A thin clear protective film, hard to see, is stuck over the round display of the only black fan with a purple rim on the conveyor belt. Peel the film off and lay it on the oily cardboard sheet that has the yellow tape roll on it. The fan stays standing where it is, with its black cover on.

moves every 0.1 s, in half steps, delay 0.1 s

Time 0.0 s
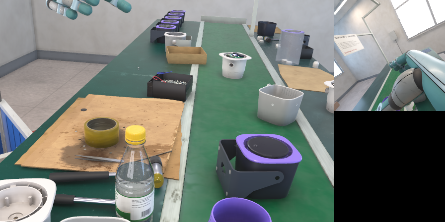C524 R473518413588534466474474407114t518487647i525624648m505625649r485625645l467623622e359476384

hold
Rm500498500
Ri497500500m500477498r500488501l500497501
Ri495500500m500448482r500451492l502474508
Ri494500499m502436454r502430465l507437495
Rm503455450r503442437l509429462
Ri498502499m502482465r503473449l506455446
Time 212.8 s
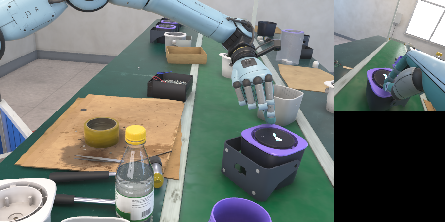C524 R564583432528588462484465408000t518550646i520561649m507554575r488551567l474550561e455513439

hold
hold
R498502499
R498506499
R498506499500502500500
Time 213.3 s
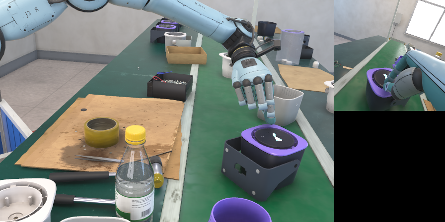C524 R564583432528588462484465408000t518550646i520561649m507554575r488551567l474550561e455513439

R498504496500504500500
R498502493500508500500
R497500490500512500500
R497500488500516500500
R496500485500518500500
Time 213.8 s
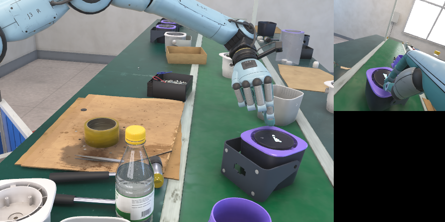C524 R564584431526588461480465408000t518550646i520561649m507554575r488551567l474550561e456514439

R496500482500520500500
R496500482500522500500
R494500481500522500500
R496500482500522500500
R494500481500522500500
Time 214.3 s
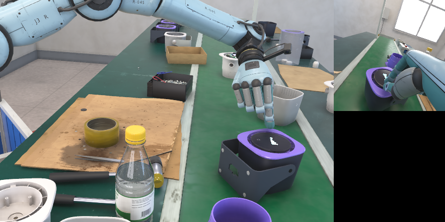C524 R563584427521588458467466412000t518550646i520561649m507554575r488551567l474550561e460517438

R494500481500522500500
R496500482500520500500
R496500482500516500500
R496500485
R495500486
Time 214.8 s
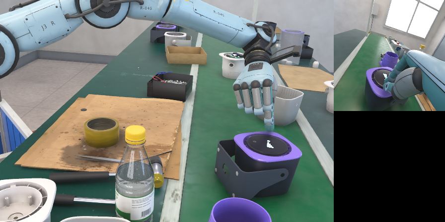C524 R562584424515588455456466417000t518550646i520561649m507554575r488551567l474550561e464521437

R496500489
R496500492
Rt508542475i514446457
R498500496
hold
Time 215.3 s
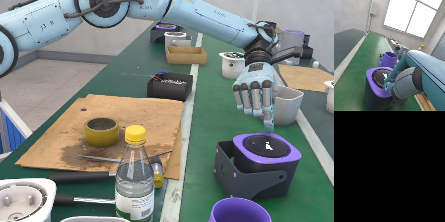C524 R561584422514588455455466418000t518550646i520561649m507554575r488551567l474550561e464520436

hold
hold
hold
hold
hold
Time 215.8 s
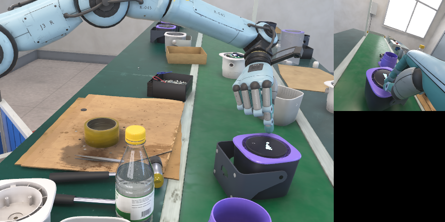C524 R561584422514588455455466418000t518550646i520561649m507554575r488551567l474550561e464520436

hold
hold
hold
hold
hold
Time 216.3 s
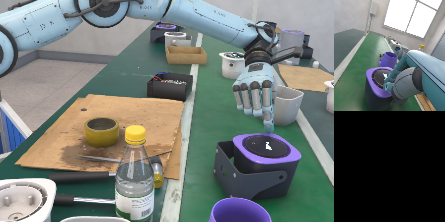C524 R561584422514588455455466418000t518550646i520561649m507554575r488551567l474550561e464520436

hold
hold
hold
hold
hold
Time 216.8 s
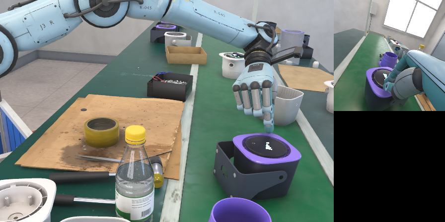C524 R561584422514588455455466418000t518550646i520561649m507554575r488551567l474550561e464520436

hold
hold
hold
hold
hold
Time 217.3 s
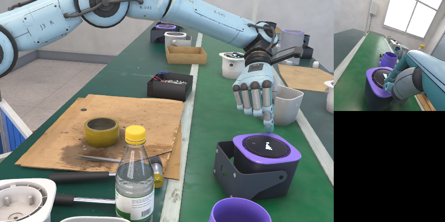C524 R561584422514588455455466418000t518550646i520561649m507554575r488551567l474550561e464520436

hold
hold
hold
hold
hold
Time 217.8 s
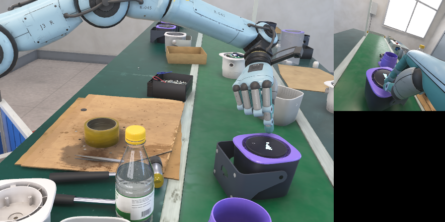C524 R561584422514588455455466418000t518550646i520561649m507554575r488551567l474550561e464520436

R500500500
hold
hold
hold
Rt508541476i514445456
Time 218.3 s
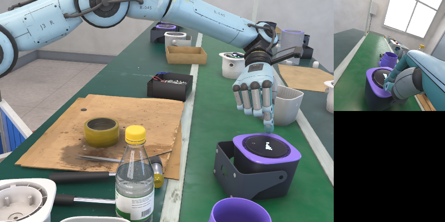C524 R561584422514588455455466418000t518550646i520561649m507554575r488551567l474550561e464520436

hold
hold
hold
hold
hold
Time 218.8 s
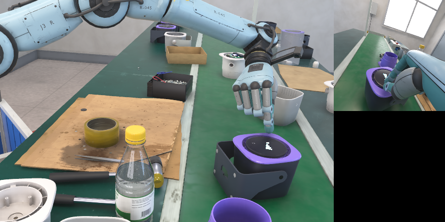C524 R561584422514588455455466418000t518550646i520561649m507554575r488551567l474550561e464520436

hold
hold
Ri508461476m499496506
Rm500500511
Rm500501512
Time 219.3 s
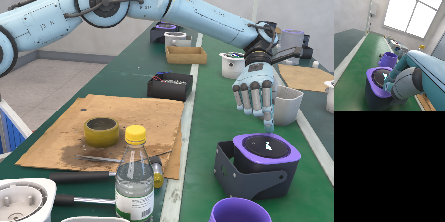C524 R561584422514588455455466418000t518550646i520561649m507551578r488551567l474550561e464520436

Ri508461475m500502512
Rm499504512
Rm499505513
Rm499506513
Rm500507512
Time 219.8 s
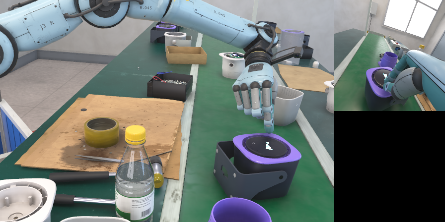C524 R561584422514588455455466418000t518550646i520561649m506557599r488551567l474550561e464520436

Rm500509512
Rm499510512
hold
hold
Rm500509509
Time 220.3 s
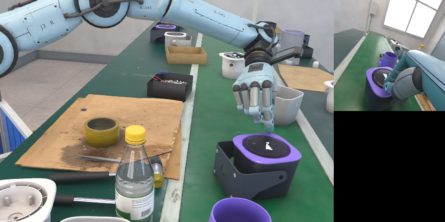C524 R561584422514588455455466418000t518550646i520561649m505569617r488551567l474550561e464520436

Rm501489502
Rm500503507
Rm498512509
Rm499516510
Rm499513508
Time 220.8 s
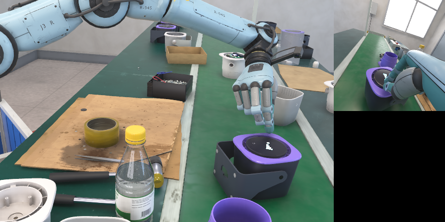C524 R561584422514588455455466418001t518550646i520561649m506578629r488551567l474550561e464520436

Rm499507506
Rm499506506
Rm499505505
hold
hold
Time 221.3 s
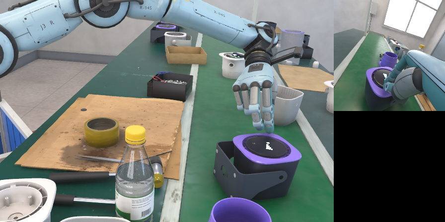C524 R561584422514588455455466418007t518550646i520561649m505590639r488551567l474550561e464520436

Rm500501505
Rm500505505
Rm500506505
Rm500508504
Rm500507504
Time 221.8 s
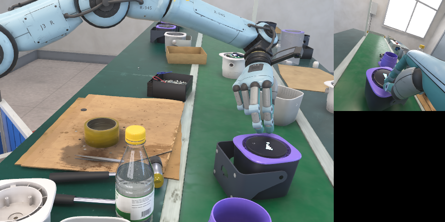C524 R561584422514588455455466418011t518550646i520561649m505596646r488551567l474550561e464520436

hold
hold
hold
hold
hold
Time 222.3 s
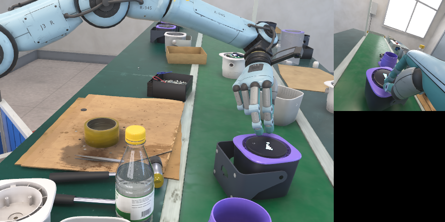C524 R561584422514588455455466418014t518550646i520561649m505602649r488551567l474550561e464520436

hold
hold
hold
hold
hold
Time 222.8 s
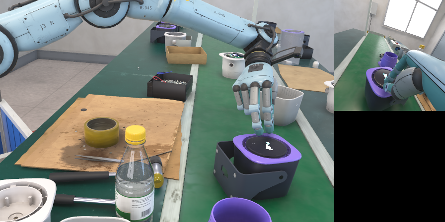C524 R561584422514588455455466418014t518550646i520561649m505602649r488551567l474550561e464520436

hold
hold
hold
hold
hold
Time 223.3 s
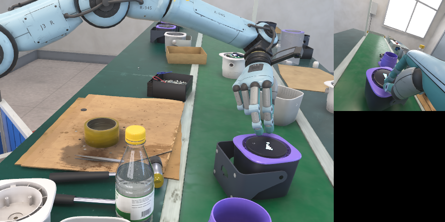C524 R561584422514588455455466418014t518550646i520561649m505602649r488551567l474550561e464520436

hold
hold
hold
hold
hold
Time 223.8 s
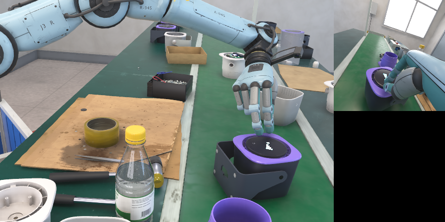C524 R561584422514588455455466418014t518550646i520561649m505602649r488551567l474550561e464520436

hold
hold
hold
hold
hold
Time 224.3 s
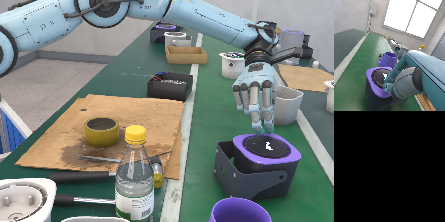C524 R561584422514588455455466418014t518550646i520561649m505602649r488551567l474550561e464520436

hold
hold
hold
hold
hold
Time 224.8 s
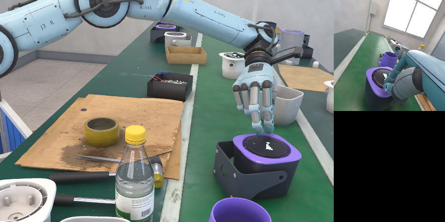C524 R561584422514588455455466418014t518550646i520561649m505602649r488551567l474550561e464520436

hold
hold
hold
hold
hold
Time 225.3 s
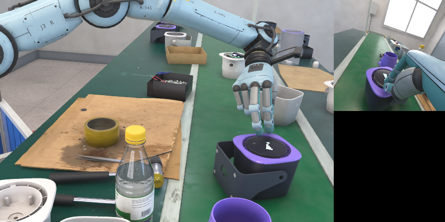C524 R561584422514588455455466418014t518550646i520561649m505602649r488551567l474550561e464520436

hold
hold
hold
hold
hold
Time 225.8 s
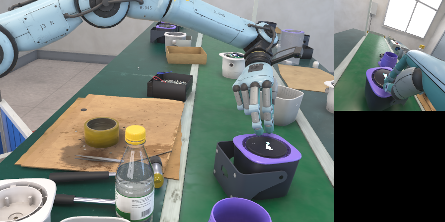C524 R561584422514588455455466418014t518550646i520561649m505602649r488551567l474550561e464520436

hold
hold
hold
hold
hold
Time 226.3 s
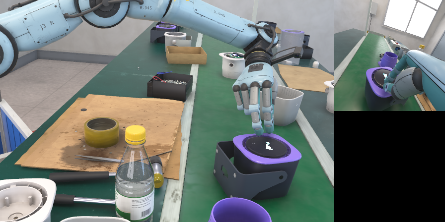C524 R561584422514588455455466418014t518550646i520561649m505602649r488551567l474550561e464520436

hold
hold
hold
hold
R498498496510492497500
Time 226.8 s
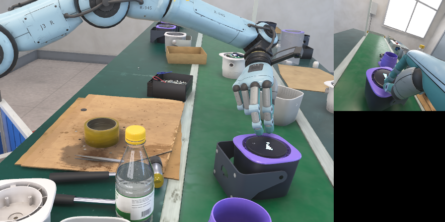C524 R561584422514588455455466418014t518550646i520561649m505602649r488551567l474550561e464520436

R495496494520486493500
R493496490528486489500
R494496488535490486500
R494496488538496486500
R494496488540498487500
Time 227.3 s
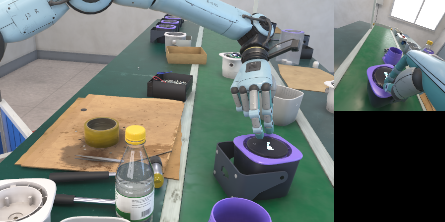C524 R560584421522593470459481411013t518550646i520561649m505602649r488551567l474550561e458513432

R494498488537500488500
R495502486533500490500
R496506489527500490500
R496510492520500493500
R496514495516500495500
